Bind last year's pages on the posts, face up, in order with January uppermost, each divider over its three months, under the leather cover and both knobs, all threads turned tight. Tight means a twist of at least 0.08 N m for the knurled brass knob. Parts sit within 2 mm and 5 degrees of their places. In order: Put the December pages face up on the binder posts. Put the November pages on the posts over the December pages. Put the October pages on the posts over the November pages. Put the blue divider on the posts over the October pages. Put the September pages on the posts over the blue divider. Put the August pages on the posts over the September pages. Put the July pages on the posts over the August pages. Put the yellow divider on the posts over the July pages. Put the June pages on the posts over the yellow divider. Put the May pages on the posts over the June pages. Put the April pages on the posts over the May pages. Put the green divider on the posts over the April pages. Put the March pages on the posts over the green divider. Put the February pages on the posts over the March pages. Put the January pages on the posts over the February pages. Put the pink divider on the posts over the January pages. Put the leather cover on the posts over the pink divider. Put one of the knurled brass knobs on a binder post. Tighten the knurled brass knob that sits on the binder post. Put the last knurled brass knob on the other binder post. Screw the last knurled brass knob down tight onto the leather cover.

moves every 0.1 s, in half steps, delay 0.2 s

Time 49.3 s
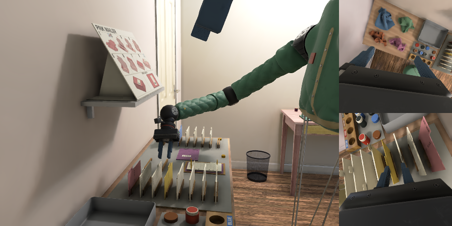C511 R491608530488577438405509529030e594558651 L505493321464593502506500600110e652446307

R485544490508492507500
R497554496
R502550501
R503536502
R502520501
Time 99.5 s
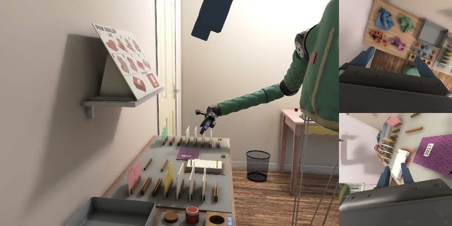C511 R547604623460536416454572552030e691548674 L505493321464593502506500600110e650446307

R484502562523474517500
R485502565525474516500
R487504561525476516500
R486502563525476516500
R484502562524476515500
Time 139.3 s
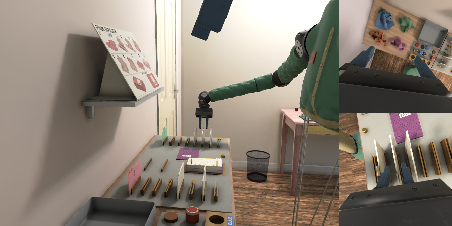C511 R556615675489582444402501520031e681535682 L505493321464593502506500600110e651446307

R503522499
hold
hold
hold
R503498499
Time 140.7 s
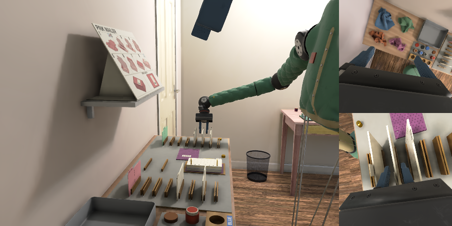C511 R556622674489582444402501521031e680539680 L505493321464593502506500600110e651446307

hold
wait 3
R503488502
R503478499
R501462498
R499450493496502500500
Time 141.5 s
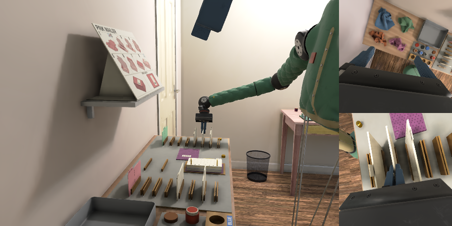C511 R556622674489582444402500521004e680539681 L505493321464593502506500600110e651446307

R496448482489506496500
R490454469482510492500
R482462458475514491500
R477468451470516488500
R476472448468518487500
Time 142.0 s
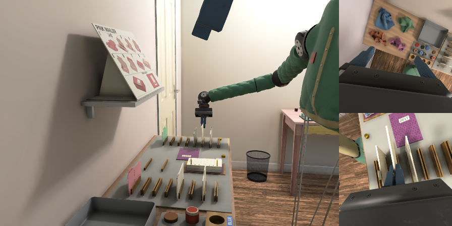C511 R554611671489578439403505524004e680535682 L505493321464593502506500600110e651446307

R478470449468518487500
R479470447468518487500
R479470447468518487500
R477470446468520487500
R476472448468520487500
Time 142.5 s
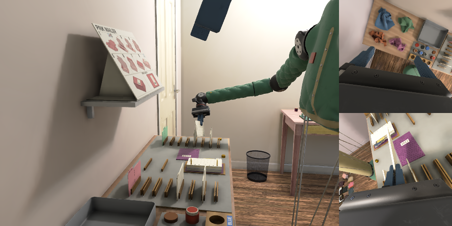C511 R548604658485561422409524535004e677543679 L505493322464593502506500600110e651446307

R476472448468520487500
R480474450470518488500
R488484443471520486500e507544474
R496494436473522483500e517542473
R506504432477524480500
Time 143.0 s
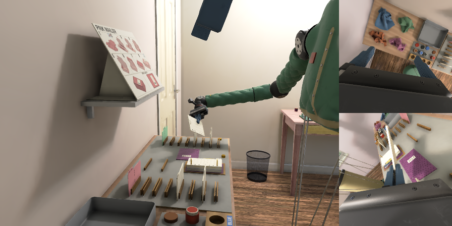C511 R541597644477539411420544540004e677552674 L505493321464593502506500600110e651446307

R512510429478524478500
R514516430479524477500
R514516430480524478500
R514516430480524478500
R513516432479522479500
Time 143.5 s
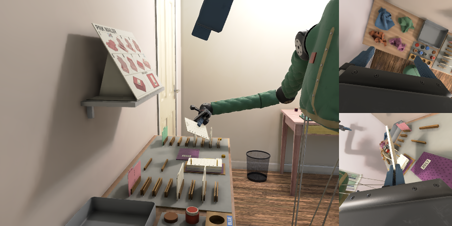C511 R541598627464525410439566543004e685560668 L505493321464593502506500600110e651446307

R514518430478522478500
R514516433480524478500
R515518431479524477500
R514518433480524478500
R514518433480524478500
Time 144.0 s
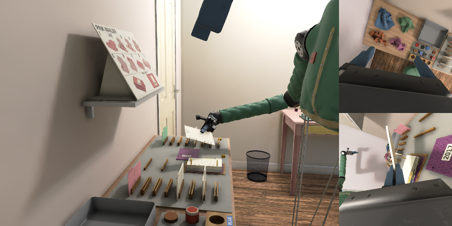C511 R544603608449518416463584540004e694565662 L505493321464593502506500600110e651446307

R515516431480524478500
R514518433479522479500
R514520433479522479500
R511524442481522480500
R512526454486518483500
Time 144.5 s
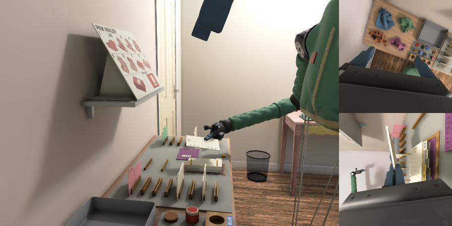C511 R547608589435515425489595528004e701569657 L505493321464593502506500600110e650446307

R509530471490510490500
R506526485494504494500
R502518497
R502506501
hold
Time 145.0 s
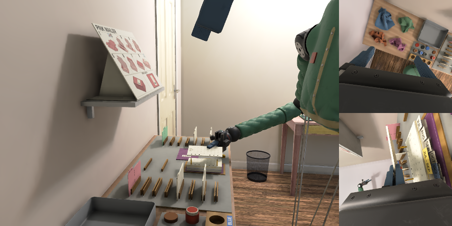C511 R548616578428515432504598517004e704573652 L505493321464593502506500600110e650446307

hold
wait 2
R503500504
hold
R501498503
hold
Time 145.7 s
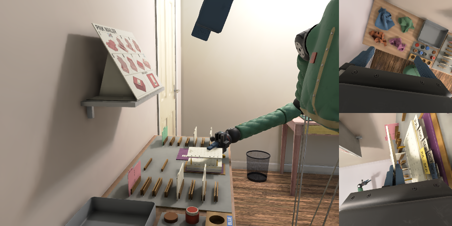C511 R548617578428515432504598517004e704574652 L505493321464593502506500600110e650446307

hold
hold
R503500504
R503504504502502501500
R503508504
R503512502
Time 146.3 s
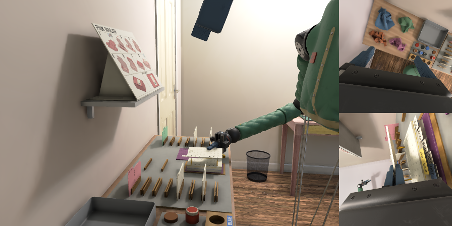C511 R548617579428515432504598518004e704574651 L505493321464593502506500600110e650446307

R503516502501500503500
R502516501
R502518501
R501520503
R503518502
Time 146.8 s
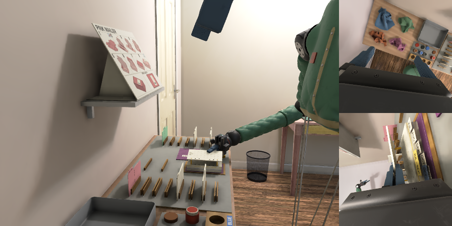C511 R548621579427515433503598519004e705577648 L505493321464593502506500600110e650446307

R503510502
R503504502
hold
hold
R503498502501500498514
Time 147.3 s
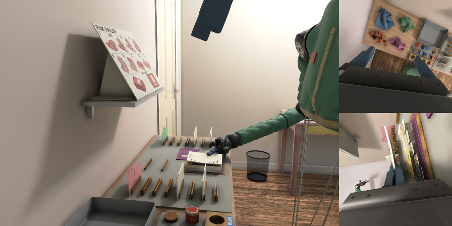C511 R548624579427515434503598519004e705579645 L505493321464593502506500600110e650446307

hold
hold
hold
R503498506
R505498512
R510498524
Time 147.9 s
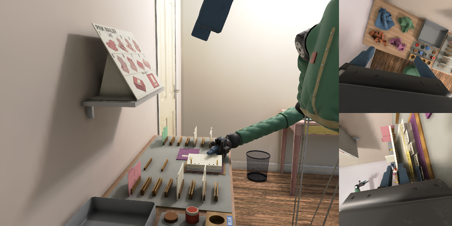C511 R549624579427516434504598519018e705578647 L505493321464593502506500600110e650446307

R517498539
R522498551
R525496555
R521492548
R516490537
